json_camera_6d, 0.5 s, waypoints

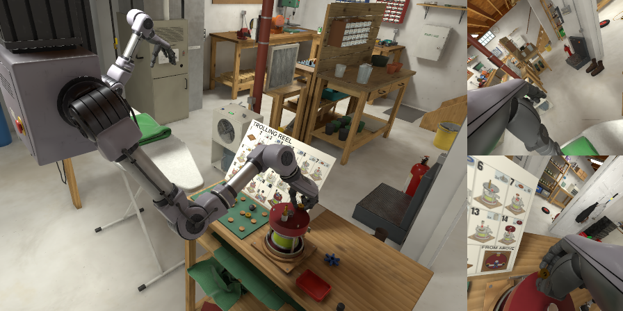R 223 166 1026, -7 86 51, 99 2 10, 16, tips 15 32 123, 22 63 124, 5 63 125, -11 40 65, -27 38 59. L -336 -438 1459, -7 86 51, -73 30 -61, 96, tips 15 12 123, 26 -105 124, 5 -106 125, -16 -106 122, -40 -102 103. Base. Camera 805, 7 -86 -51
{"right": {"position": [0.223, 0.166, 1.026], "rotation": [-0.079, -0.517, 0.852, 0.994, 0.020, 0.104], "gripper": 0.016, "thumb": [0.015, 0.032, 0.123], "index": [0.022, 0.063, 0.124], "middle": [0.005, 0.063, 0.125], "ring": [-0.011, 0.040, 0.065], "little": [-0.027, 0.038, 0.059]}, "left": {"position": [-0.336, -0.438, 1.459], "rotation": [0.679, 0.415, -0.605, -0.731, 0.302, -0.613], "gripper": 0.096, "thumb": [0.015, 0.012, 0.123], "index": [0.026, -0.105, 0.124], "middle": [0.005, -0.106, 0.125], "ring": [-0.016, -0.106, 0.122], "little": [-0.040, -0.102, 0.103]}, "base": [0.000, 0.000, 0.000]}

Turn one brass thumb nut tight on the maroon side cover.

{"right": {"position": [0.225, 0.165, 1.026], "rotation": [0.215, -0.486, 0.847, 0.973, 0.176, -0.146], "gripper": 0.000, "thumb": [0.018, 0.052, 0.116], "index": [0.021, 0.056, 0.122], "middle": [0.005, 0.051, 0.120], "ring": [-0.011, 0.040, 0.059], "little": [-0.027, 0.038, 0.055]}, "left": {"position": [-0.336, -0.438, 1.459], "rotation": [0.679, 0.415, -0.605, -0.731, 0.302, -0.613], "gripper": 0.096, "thumb": [0.015, 0.012, 0.123], "index": [0.026, -0.105, 0.124], "middle": [0.005, -0.106, 0.125], "ring": [-0.016, -0.106, 0.122], "little": [-0.040, -0.102, 0.103]}, "base": [0.000, 0.000, 0.000]}
